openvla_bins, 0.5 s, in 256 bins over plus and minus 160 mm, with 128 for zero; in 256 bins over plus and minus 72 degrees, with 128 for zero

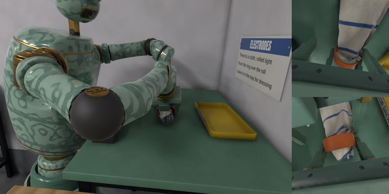R 79 58 743, 14 58 80, 99 0 -17, 67. L 61 37 774, -4 100 5, 99 5 -15, 110. Base. Camera 1184, 3 -95 -30

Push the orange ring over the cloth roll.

128 128 128 128 128 128 121 143 124 132 128 128 128 245 128 128 128
